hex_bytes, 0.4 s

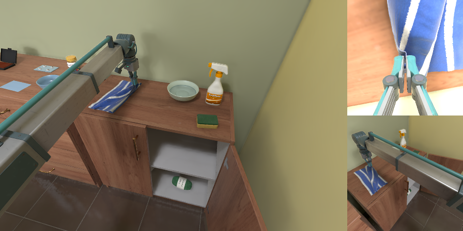R -207 502 868, 5 100 7, -88 1 48, 2. Base. Camera 1360, 2 65 76, 100 -3 0

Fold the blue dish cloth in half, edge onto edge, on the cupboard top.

78AAAB82084F777B70FFF800800800
